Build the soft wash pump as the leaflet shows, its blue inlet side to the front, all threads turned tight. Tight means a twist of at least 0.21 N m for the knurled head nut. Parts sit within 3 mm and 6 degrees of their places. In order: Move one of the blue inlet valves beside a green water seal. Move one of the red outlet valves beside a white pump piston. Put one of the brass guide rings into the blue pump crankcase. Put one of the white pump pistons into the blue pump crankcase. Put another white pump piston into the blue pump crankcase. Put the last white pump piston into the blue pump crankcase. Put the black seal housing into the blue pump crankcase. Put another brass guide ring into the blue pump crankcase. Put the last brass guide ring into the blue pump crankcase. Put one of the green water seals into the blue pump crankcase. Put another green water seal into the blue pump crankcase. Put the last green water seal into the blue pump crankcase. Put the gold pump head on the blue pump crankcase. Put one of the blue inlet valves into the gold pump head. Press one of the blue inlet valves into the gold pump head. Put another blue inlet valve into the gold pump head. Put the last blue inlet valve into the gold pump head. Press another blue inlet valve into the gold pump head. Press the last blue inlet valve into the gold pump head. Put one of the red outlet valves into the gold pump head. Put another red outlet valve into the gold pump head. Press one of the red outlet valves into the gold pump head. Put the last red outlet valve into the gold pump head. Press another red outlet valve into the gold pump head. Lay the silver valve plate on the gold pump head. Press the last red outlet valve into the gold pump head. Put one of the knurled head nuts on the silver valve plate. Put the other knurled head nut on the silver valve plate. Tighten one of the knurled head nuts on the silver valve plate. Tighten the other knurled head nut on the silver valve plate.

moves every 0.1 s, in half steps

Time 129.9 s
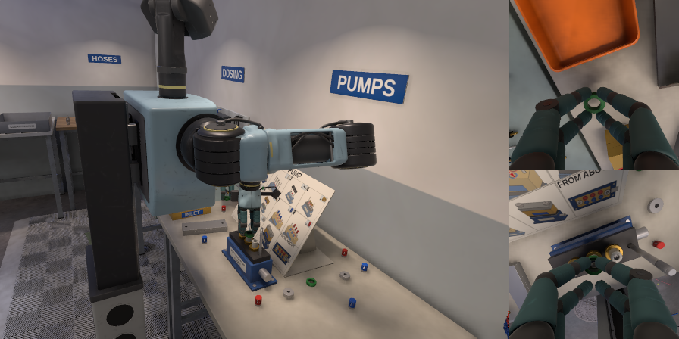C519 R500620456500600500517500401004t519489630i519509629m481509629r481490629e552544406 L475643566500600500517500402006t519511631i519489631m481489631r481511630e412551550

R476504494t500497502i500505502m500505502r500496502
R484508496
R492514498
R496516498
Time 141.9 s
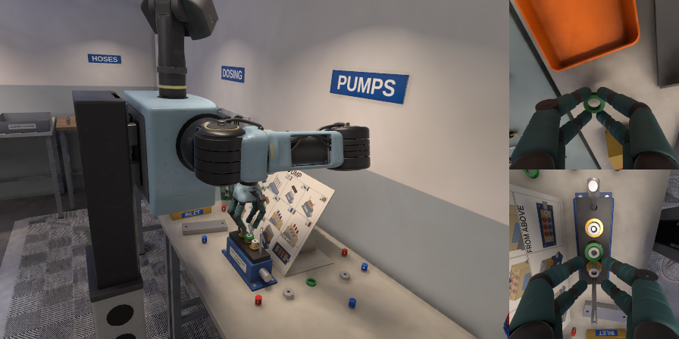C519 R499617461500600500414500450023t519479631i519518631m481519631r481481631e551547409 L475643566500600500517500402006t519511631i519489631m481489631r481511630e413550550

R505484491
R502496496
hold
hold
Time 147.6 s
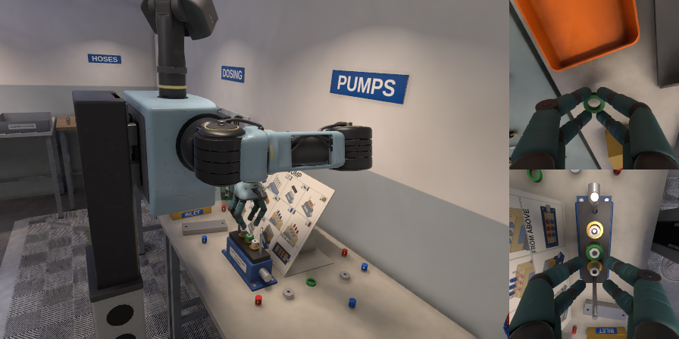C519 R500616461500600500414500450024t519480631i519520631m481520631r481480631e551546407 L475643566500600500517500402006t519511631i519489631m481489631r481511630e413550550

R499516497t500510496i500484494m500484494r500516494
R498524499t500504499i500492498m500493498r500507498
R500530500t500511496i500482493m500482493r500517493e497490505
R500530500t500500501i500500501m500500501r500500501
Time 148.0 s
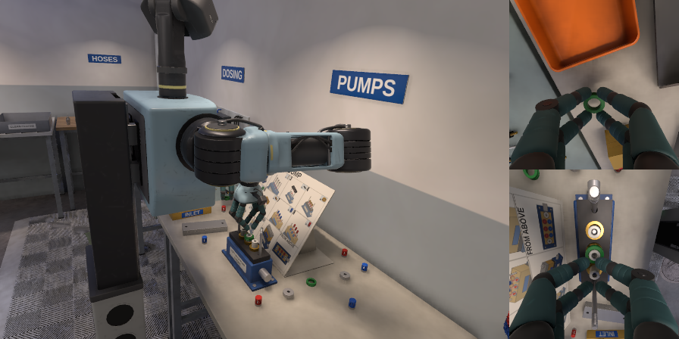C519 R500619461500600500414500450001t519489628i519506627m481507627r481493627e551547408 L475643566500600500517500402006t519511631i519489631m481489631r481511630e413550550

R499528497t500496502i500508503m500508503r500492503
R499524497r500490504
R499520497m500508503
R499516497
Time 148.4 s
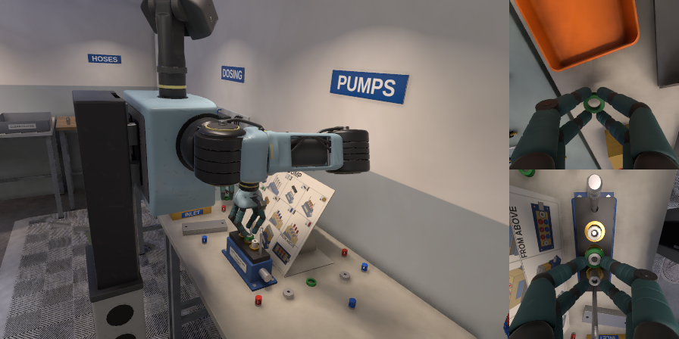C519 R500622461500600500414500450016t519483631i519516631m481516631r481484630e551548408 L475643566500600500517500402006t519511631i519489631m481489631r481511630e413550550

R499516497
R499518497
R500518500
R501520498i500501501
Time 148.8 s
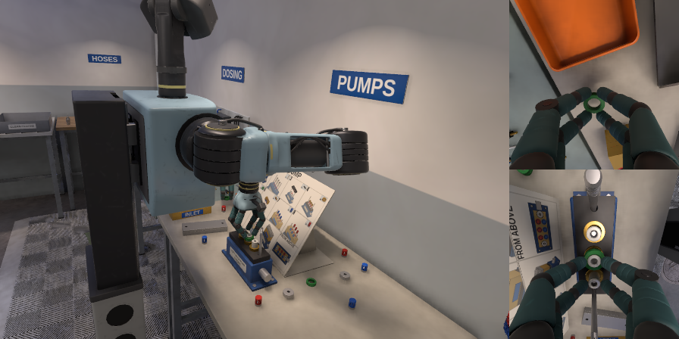C519 R500624461500600500414500450017t519483631i519516630m481517631r481484631e550549409 L475643566500600500517500402006t519511631i519489631m481489631r481511630e413550550

R501524498t500500501i500501501
R501524498m500498500
Rt500503500i500495499m500493498r500506499
Rt500504498i500493498m500491497r500508497
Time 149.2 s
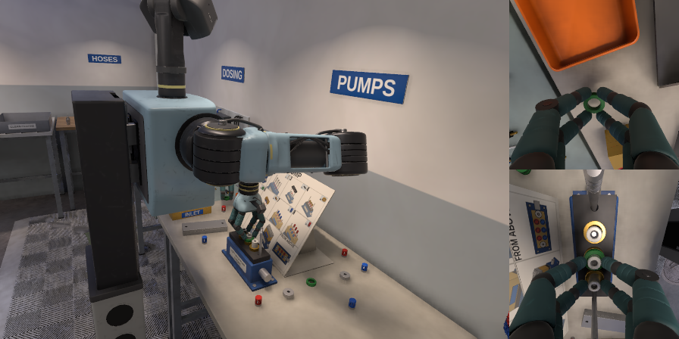C519 R500625461500600499414500450017t519483631i519516630m481515631r481484631e550550409 L475643566500600500517500402006t519511631i519489631m481489631r481511630e413550550

hold
Ri500495499r500506498
Ri500495499
Rt500503499i500496499m500495498r500504498 L502500496
R501510498t500501500i500499500m500498499r500502499 L503484486500506500500
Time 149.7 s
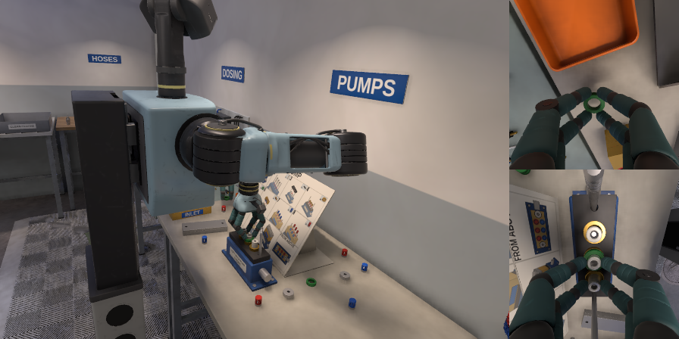C519 R500625461500600499414500450016t519483630i519516629m481515631r481485630e550550409 L475643565500600500517500401006t519511631i519489631m481489631r481511630e413550550

R501506498t500499500i500501500m500501500r500499500 L506466467500512500500
R501502498t500498500i500502500m500502500r500498500 L511452433500524500500
R499498497r500499500 L515444404500532500500
R499494497 L518446381500540500500
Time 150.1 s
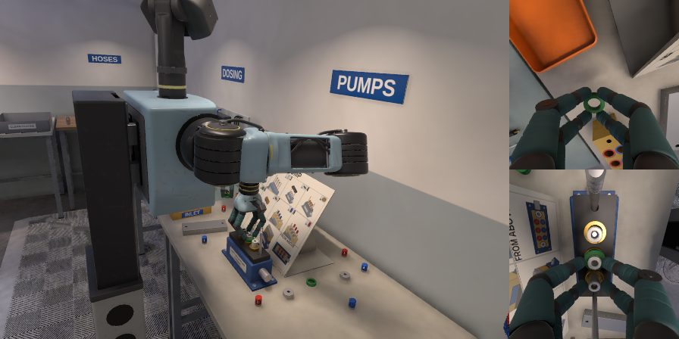C519 R500625461500600500414500450020t519481630i519517629m481517631r481483630e550550409 L476635555500600500504500400006t519511631i519489631m481489631r481511630e409549549

R501488498i500500501 L520448370500544500500
R511476497t500501500 L521448366500546500500
R528468494m500503500r500498500 L522450365500546500500
R561466492t500500501i500501501r500497500 L524450366500546500500
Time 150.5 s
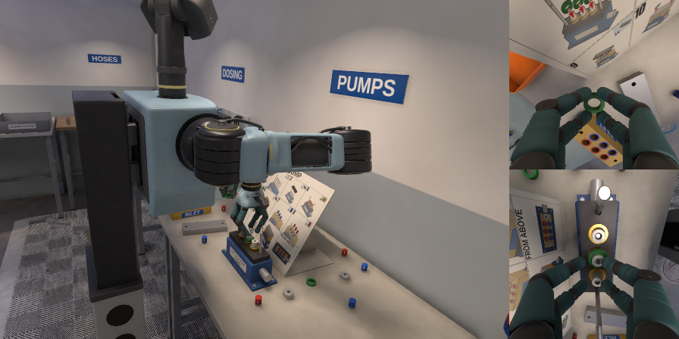C519 R502621461500600500414500450019t519482630i519517630m481518631r481483630e551548407 L480626533500600501478501402006t519511631i519489631m481489631r481511630e410548550

R592468485t500498501i500502501m500503500r500497501 L525450364497546501500
R612476476 L527448365497546501500
R621482465t500499500m500499500 L527448365497544501500
R617488447t500502500i500498500m500497500r500503500 L529448366499544502500e610456507
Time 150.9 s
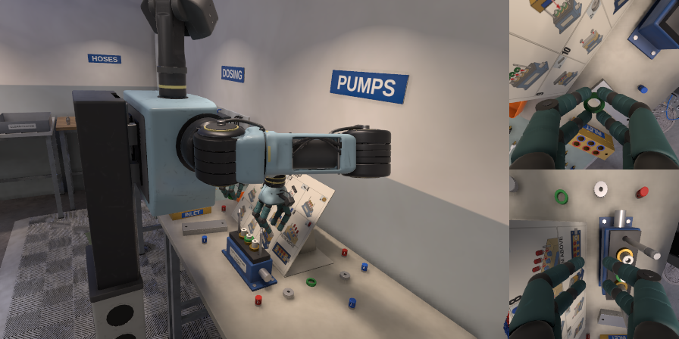C519 R520616457499600500414499450023t519480631i519519630m481519631r481480631e555545394 L485617511500600500454500411006t519511631i519489631m481489631r481511630e421547552

R609492431t500499500i500501501m500501500r500501500 L529448366499546502500e625448499
R598496414t500502500i500498500m500498500r500503499 L529446368500546500500e636444484
R590500403t500500501i500501500m500501500r500499500 L531446369500546500500e639444470
R583504395 L534446368500546500500
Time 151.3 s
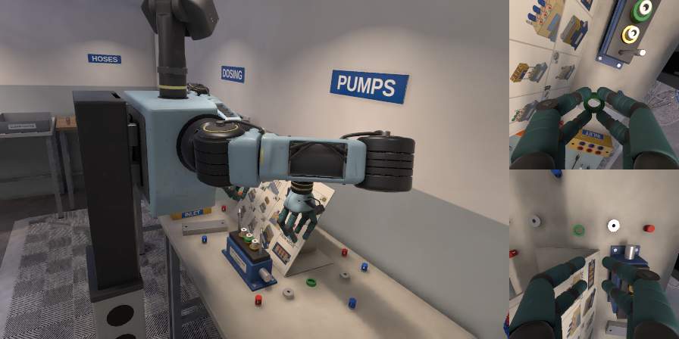C519 R537615443499600501414500450021t519481631i519518631m481518631r481482631e556543374 L490607490500600501432501426006t519511631i519489631m481489631r481511630e443540550

R575506393i500501500 L536446369497546501500
R566512397 L537450372497544501500
R558516409 L535464380497540501500
R540524433e471494435 L527508408497530501500
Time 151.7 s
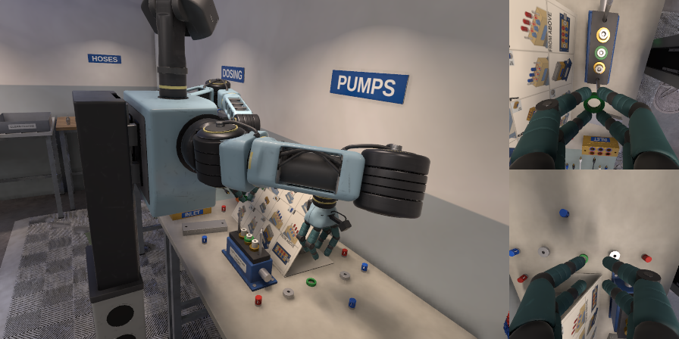C519 R548617427499600501414500450022t519481632i519519631m481519631r481481631e551544355 L496600470500600501417501445006t519511631i519489631m481489631r481511630e465535541

R525528457 L517554439497518501500
R513524480 L507594470
L501610489498504499500
L499600497e514528491
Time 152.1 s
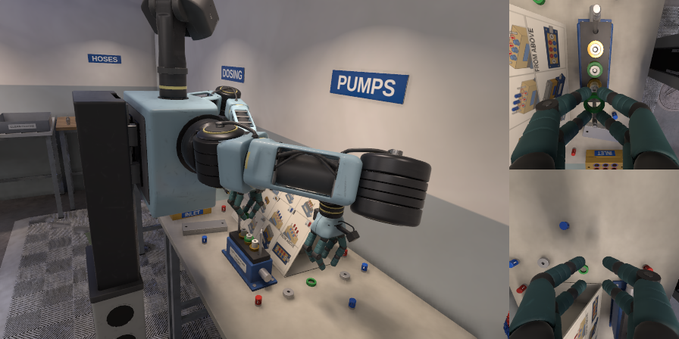C519 R551620423500600500414500450022t519481632i519519631m481519631r481481631e549545350 L498613465499600500413500450006t519511631i519489631m481489631r481511630e474541534

L498578499
L499548497
L498526499
hold
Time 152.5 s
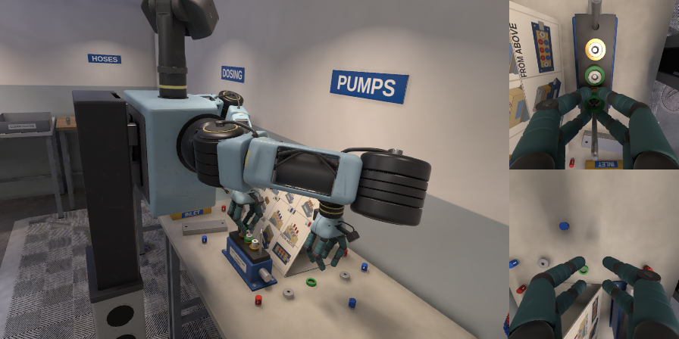C519 R551620422500600500414500450022t519481632i519519631m481519631r481481631e549545350 L498621464500600500413500450006t519511631i519489631m481489631r481511630e476545533

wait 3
L498502499
hold
R496500503 L496502500
hold
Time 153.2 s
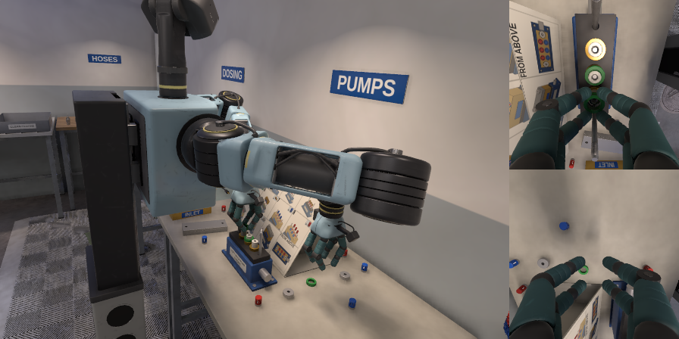C519 R551620423500600500414500450022t519481632i519519631m481519631r481481631e549545350 L498621464500600500413500450006t519511631i519489631m481489631r481511630e476545533

hold
R498502504
hold
hold
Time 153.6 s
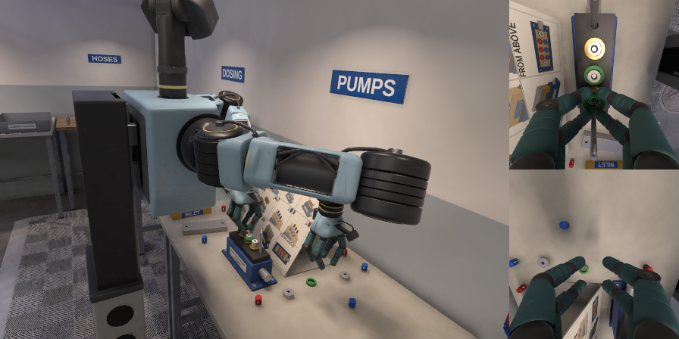C519 R551620423500600500414500450022t519481632i519519631m481519631r481481631e549545350 L498621464500600500413500450006t519511631i519489631m481489631r481511630e476545533

hold
L499504502
L499506502
L499510502
L499510502
L500512500
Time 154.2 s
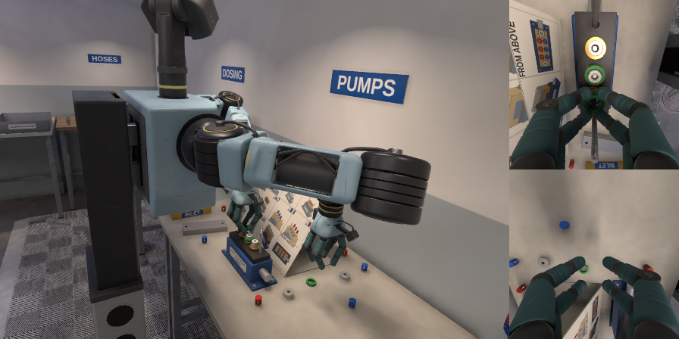C519 R551620423500600500414500450022t519481632i519519631m481519631r481481631e549545351 L498622465500600500413500450006t519511631i519489631m481489631r481511630e476545533

L498510499
hold
hold
L497506501
hold
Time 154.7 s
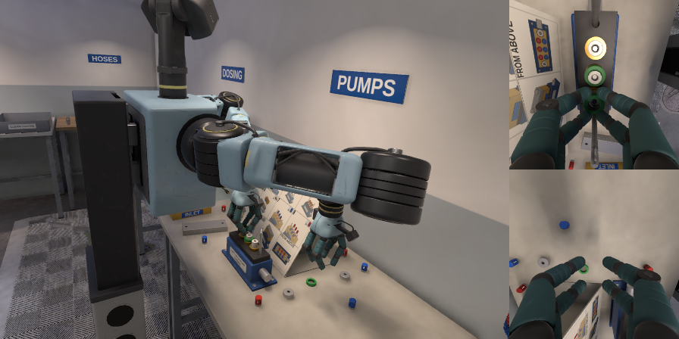C519 R551620423500600500414500450022t519481632i519519631m481519631r481481631e549545351 L498622465500600500413500450005t519511631i519489631m481490630r481511630e476546533

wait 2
Lm500500499
Lt500502500i500498500m500498500r500502500
Lt500505500i500495500m500495500r500505500
Lt500506501m500494501r500506501
Li500495501
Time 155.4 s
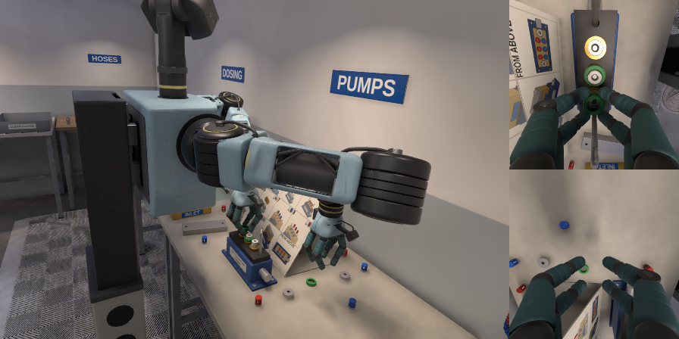C519 R551620423500600500414500450022t519481632i519519631m481519631r481481631e549545351 L498623465500600500413500450013t519515631i519486631m481486630r481514631e476546533

Lt500502500i500498500
L498500499
hold
L500496500
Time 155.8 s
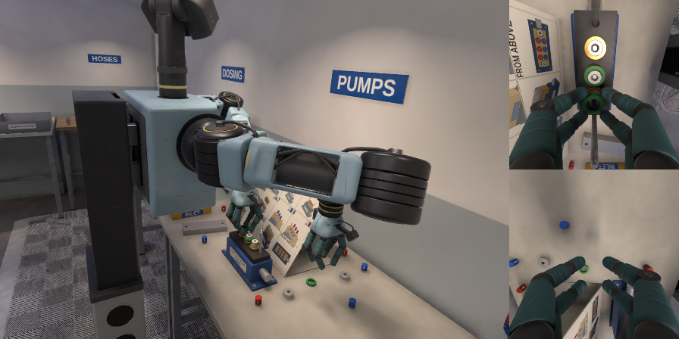C519 R551620423500600500414500450022t519481632i519519631m481519631r481481631e549545350 L498622465500600500413500450016t519517631i519484631m481484631r481516631e476546533

L500490500
L496486503t500498500i500503499m500504499r500496499
L493486510t500491497i500513495m500514495r500486494
L489492517t500497499i500505499m500506498r500493498
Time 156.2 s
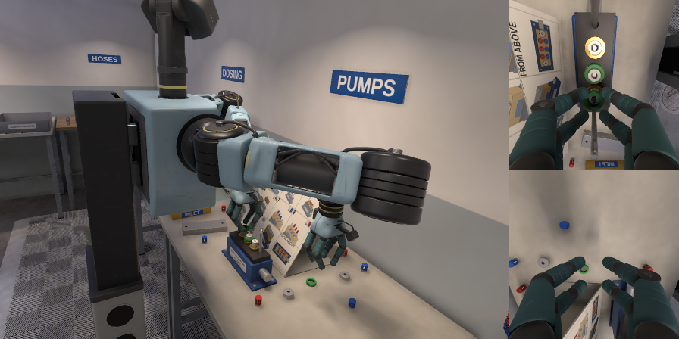C519 R551620423500600500414500450022t519481632i519519631m481519631r481481631e549545350 L497620465500600500413500450011t519514630i519487630m481487630r481513630e475545534

L485498524t500490496i500515494m500515494r500485494
L486504522t500503502i500495503m500494503r500506503
L489510517m500493503r500507503
L492514511m500493503
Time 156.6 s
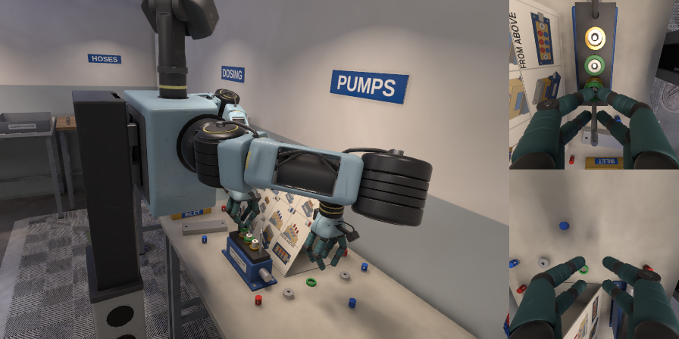C519 R551620423500600500414500450022t519481632i519519631m481519631r481481631e549545350 L496620468500600500413500450005t519512630i519491630m481488630r481512631e472544536

L495516504m500496501
L497514501t500504500i500493501m500497500r500503500
L500514500t500505500i500492501
L500512500t500506500i500492501
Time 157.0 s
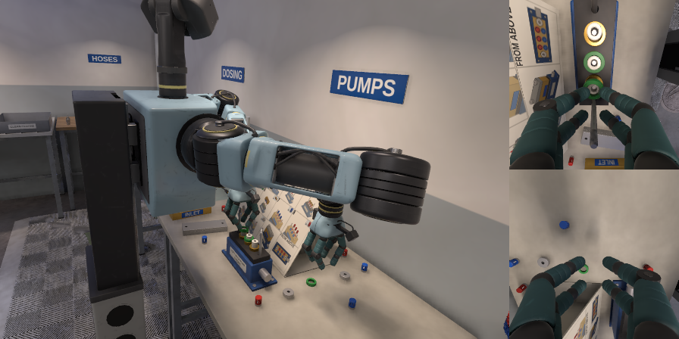C519 R551620423500600500414500450022t519481632i519519631m481519631r481481631e549545351 L495621468500600500413500450013t519516631i519486630m481484631r481516632e472545537

L500514500i500493501
L497516501t500502501i500498501
L497520501t500501500i500501499m500502499r500498499
L498522499t500495498i500509497m500508497r500491497
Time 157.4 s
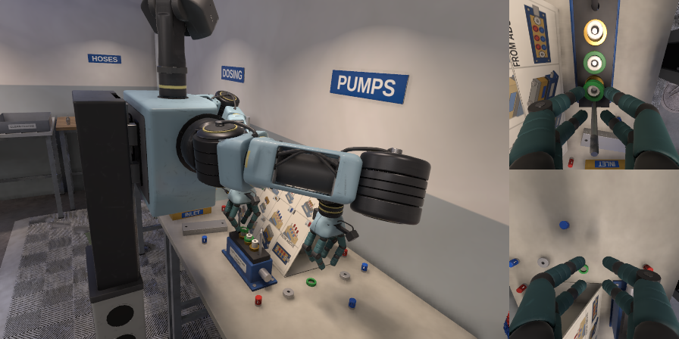C519 R551620423500600500414500450022t519481632i519519631m481519631r481481631e549545351 L495623469500600500413500450023t519520631i519480631m481483631r481517631e472546536

L498522499t500494498i500510497m500509497r500491497
L498522499
L497524501
L497526501t500494499i500511498
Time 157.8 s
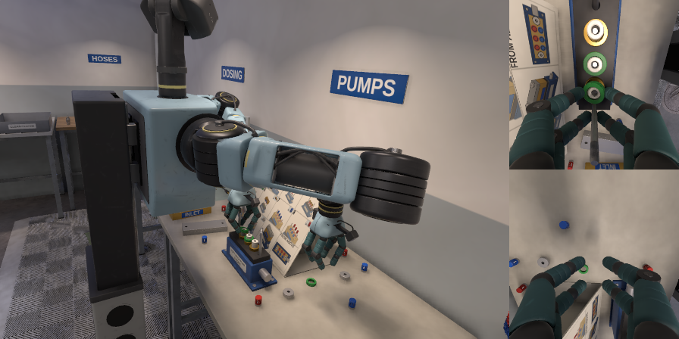C519 R551620423500600500414500450022t519481632i519519631m481519631r481481631e549545351 L495624468501600500413500450024t519520631i519479631m481491629r481510629e472547536

Lt500493498i500514496m500503499r500497499
Lt500493498i500514496m500504499r500496499
Lt500493498m500505498r500494498
Lt500493498i500514495m500505498r500493497
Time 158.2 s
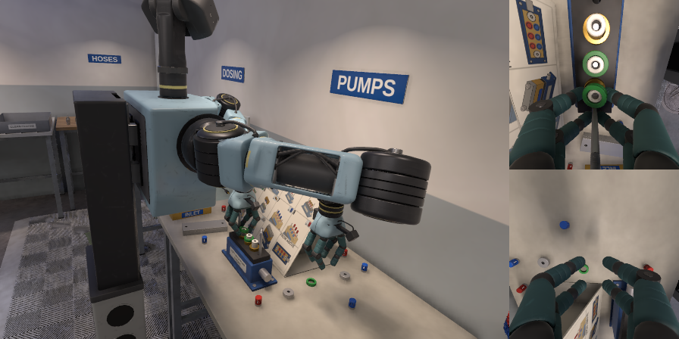C519 R551620423500600500414500450022t519481632i519519631m481519631r481481631e549545350 L495627469500600500413500450018t519517630i519482631m481492628r481509629e473548536

Lt500494498i500513496m500504498r500494498
Lt500497499i500509497m500502499r500497499
Lt500499500i500503499m500501500r500499500
Lt500501500i500499500m500499500r500501500
Lt500503500i500497500m500497500r500503500
Lt500505500i500495500m500495500r500505500
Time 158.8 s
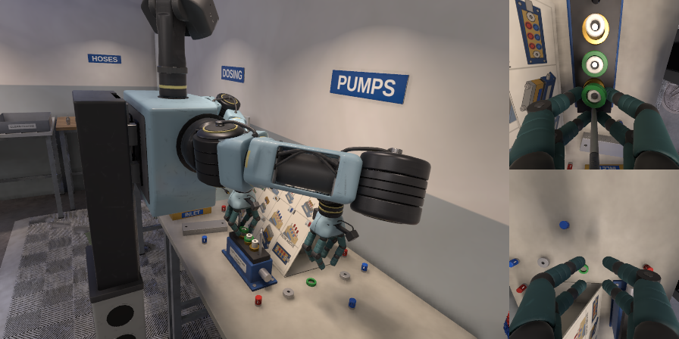C519 R551620423500600500414500450022t519481632i519519631m481519631r481481631e549545350 L495627469500600500413500450023t519519630i519479631m481490629r481510629e473548536

Lt500511500i500490500m500483501r500517501
Lt500507501i500493500m500484502r500515502
Li500496500
Lr500506501
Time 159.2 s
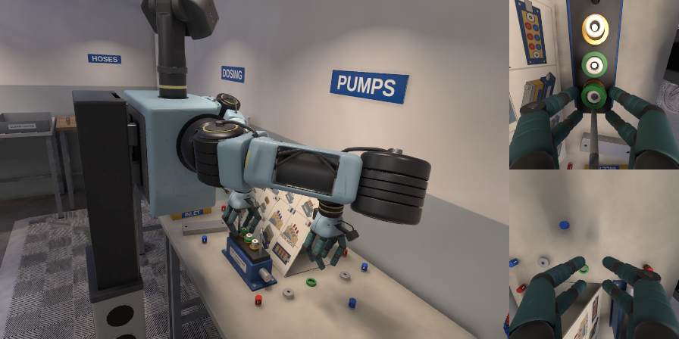C519 R551620423500600500414500450022t519481632i519519631m481519631r481481631e549545350 L495627469500600500413500450038t519527631i519472631m481475630r481525631e473548536

Lm500497501
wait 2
L500498500
L498492499
L498484499
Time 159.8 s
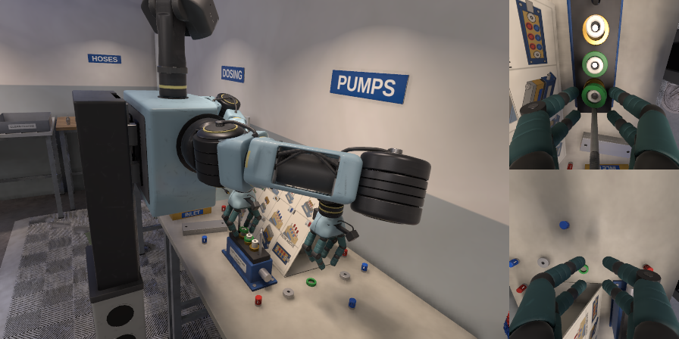C519 R551620423500600500414500450022t519481632i519519631m481519631r481481631e549545350 L495626469500600500413500450038t519527631i519472631m481473631r481527631e473548536

L497476501
L497470501
L499468502
L500472500
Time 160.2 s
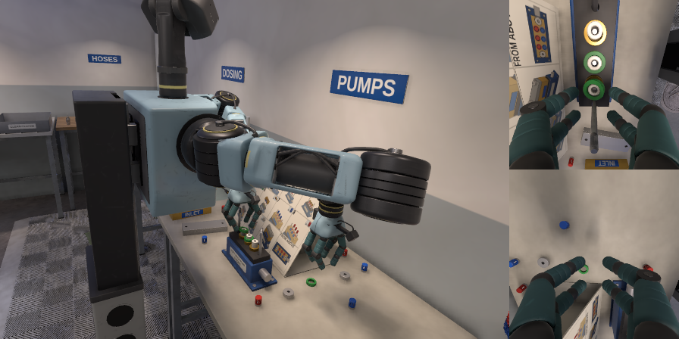C519 R551620423500600500414500450022t519481632i519519631m481519631r481481631e549545350 L495621469500600500413500450038t519527631i519472631m481473631r481527631e472545537

L498482499
L498492499
hold
hold
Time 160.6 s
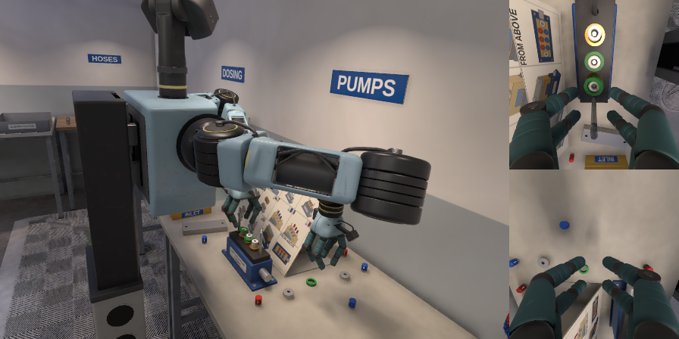C519 R551620423500600500414500450022t519481632i519519631m481519631r481481631e549545351 L495619468500600500413500450038t519527631i519472631m481473631r481527631e472544537

hold
Lt500488500i500512500m500512500r500488500
hold
Li500512500m500511500r500489500
Lt500492497i500513496m500513496r500488496
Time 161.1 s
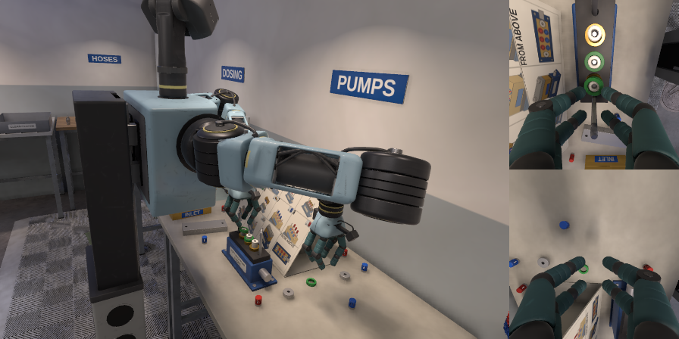C519 R551620423500600500414500450022t519481632i519519631m481519631r481481631e549545351 L495619468500600500413500450017t519516631i519483631m481483631r481517631e472544537

Lt500498500i500503500m500503500r500498500
Lt500492497i500511496m500511496r500489496
Lt500502501i500497501m500498501r500503501
L499506502t500502501i500497501m500497501r500503501
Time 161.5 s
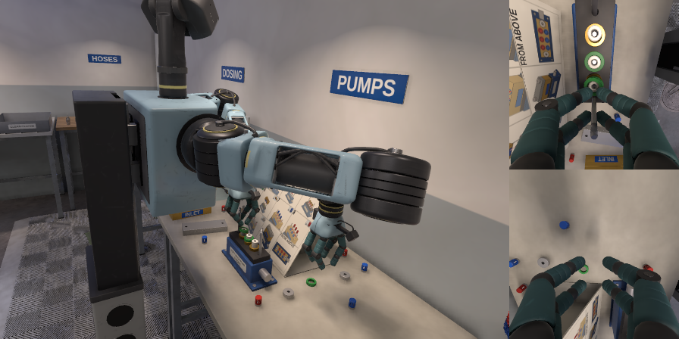C519 R551620423500600500414500450022t519481632i519519631m481519631r481481631e549545350 L495619468500600500413500450002t519510629i519491629m481490629r481510629e472544537

L499510502i500495502m500495502r500505502
L499512502
L498512499r500501501
L498512499
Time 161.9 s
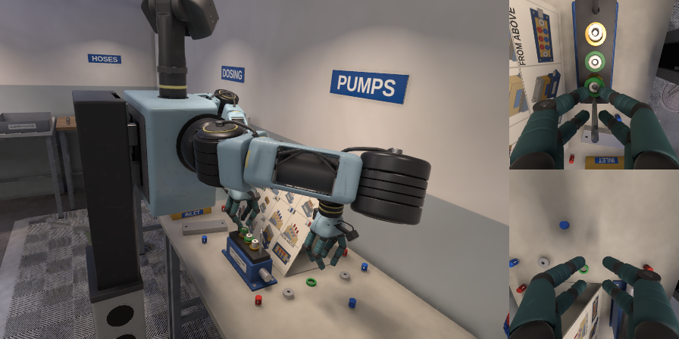C519 R551620423500600500414500450022t519481632i519519631m481519631r481481631e549545350 L495620469500600500413500450011t519514631i519486631m481486631r481514631e472544537

L498514499
L497514501
L497514501
L499516502
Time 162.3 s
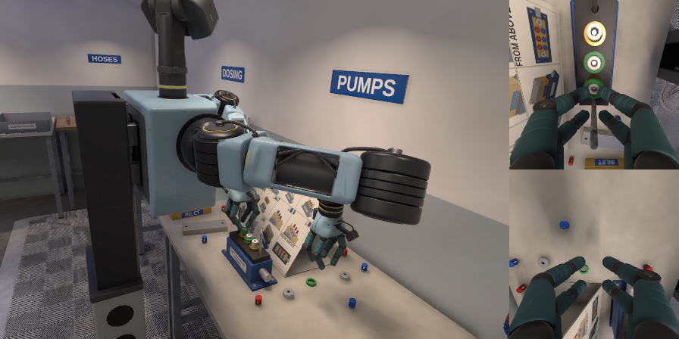C519 R551620423500600500414500450022t519481632i519519631m481519631r481481631e549545350 L495621468500600500413500450011t519514631i519486631m481486631r481514631e472545537

L499516502
L499516502
L499516502
Li500499501
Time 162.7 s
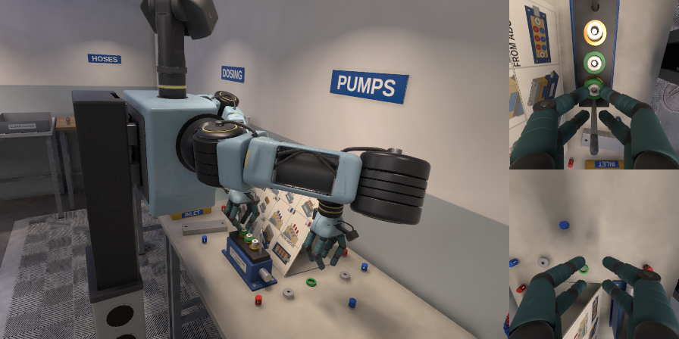C519 R551620423500600500414500450022t519481632i519519631m481519631r481481631e549545351 L495623469500600500413500450011t519514631i519487630m481486631r481514631e472546537

hold
hold
L500504500t499503500i500496501m500497500r500502500
L500500500i500495501
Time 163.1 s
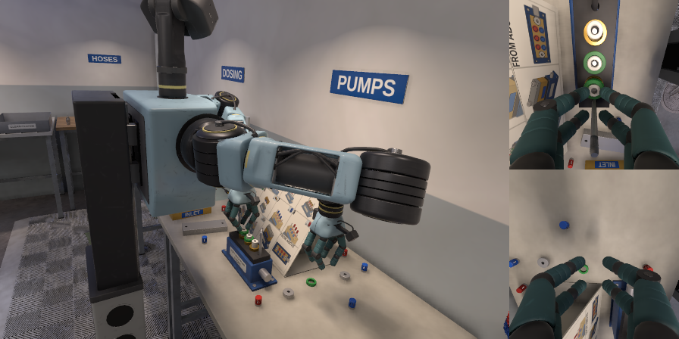C519 R551620423500600500414500450022t519481632i519519631m481519631r481481631e549545351 L495623469500600500413500450013t518515631i519486631m481485631r481515631e472546537

L500498500t500504500i500494501r500502500
Li500498500m500499500
L497502501t500501500
L497508501t500499500i500501500
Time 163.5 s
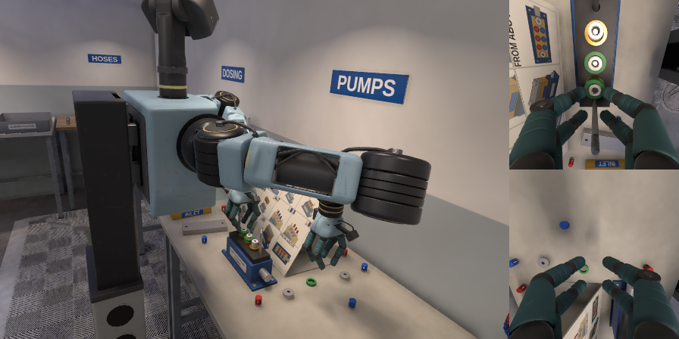C519 R551620423500600500414500450022t519481632i519519631m481519631r481481631e549545350 L496622469500600500413500450019t518518631i519482631m481483631r481516631e472546537

L497514501
L498516499i500501500
L498518499
L500518500
